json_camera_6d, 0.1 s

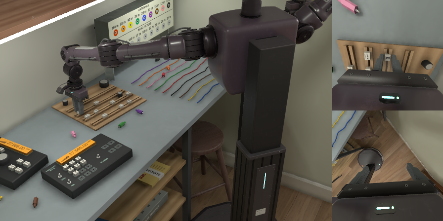R 603 -393 1930, 3 85 53, 95 -19 25, 110. L -401 0 1906, 2 85 52, -76 -33 56, 23. Base. Camera 1038, -3 -85 -53
{"right": {"position": [0.603, -0.393, 1.930], "rotation": [-0.311, -0.496, 0.811, 0.950, -0.186, 0.250], "gripper": 0.110}, "left": {"position": [-0.401, 0.000, 1.906], "rotation": [-0.649, 0.411, -0.640, -0.760, -0.326, 0.562], "gripper": 0.023}, "base": [0.000, 0.000, 0.000]}

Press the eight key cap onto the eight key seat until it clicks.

{"right": {"position": [0.603, -0.393, 1.930], "rotation": [-0.311, -0.497, 0.810, 0.950, -0.185, 0.251], "gripper": 0.110}, "left": {"position": [-0.400, 0.000, 1.906], "rotation": [-0.649, 0.414, -0.638, -0.760, -0.324, 0.563], "gripper": 0.000}, "base": [0.000, 0.000, 0.000]}
